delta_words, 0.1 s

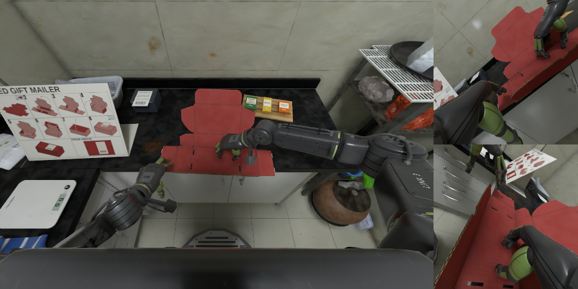R 45 601 357, -3 100 1, -94 -3 33, 41, tips 15 19 124, 24 75 125, 6 75 125, -10 40 66, -21 40 59. L -191 568 242, 2 97 26, -8 26 -96, 96, tips 15 12 123, 24 -103 125, 6 -106 125, -10 -40 66, -21 -39 59. Base. Head 0 55. Camera 1412, 0 82 57, 100 0 0

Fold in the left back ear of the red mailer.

R right 1 down 12 near 5 tipleft 1 open 3t504498501i500499500m500500500r500500500l500500500 L left 2 up 8 away 35 tipnear 2 cw 1 tipright 7 close 19t500486501i500511500m500512500r500500500l500500500
